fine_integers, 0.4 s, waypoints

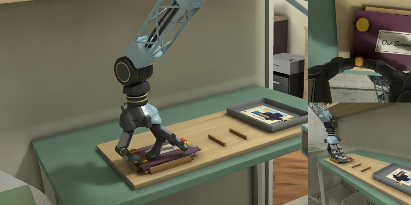R 357 628 56, -1 0 -100, 39 -92 0, 16, tips 0 -22 159, 30 122 159, 0 17 161, -30 124 157. Camera -702 654 574, 95 -6 -31, -10 -99 -9
35708,62757,5645,30770,6163,-96,1573,0,-2192,15853,3034,12222,15865,0,1712,16055,-3035,12411,15725

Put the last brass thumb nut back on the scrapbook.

35681,62714,5661,30717,-6324,9,35,0,-1527,15510,3034,12164,15898,0,699,15544,-3034,12394,15738
